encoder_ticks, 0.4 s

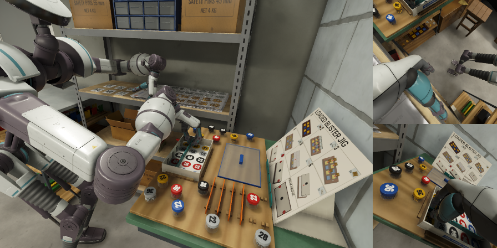R joints 94 24 -76 113 27 -108 93, 700 30 883, 7 -3 -100, 94 -34 8, 1, tips 21 48 153, 34 69 154, 9 69 154. L joints 57 77 -22 130 105 -104 19, 383 348 984, -73 14 -67, -51 53 67, 119, tips 21 14 152, 30 -130 154, 6 -130 154. Torso joints 409. Base. Camera 645 -735 1352, 3 90 -44, 100 -2 4
3117,2319,1178,3329,2356,821,3105,1,21,48,153,34,69,154,9,69,154,2692,2926,1794,3525,3246,869,2270,119,21,14,152,30,-130,154,6,-130,154,409,0,0,2048

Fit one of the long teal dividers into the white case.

3117,2319,1178,3328,2356,821,3105,17,21,39,153,34,78,154,9,76,155,2692,2926,1794,3525,3246,869,2270,119,21,14,152,30,-130,154,6,-130,154,409,0,0,2048
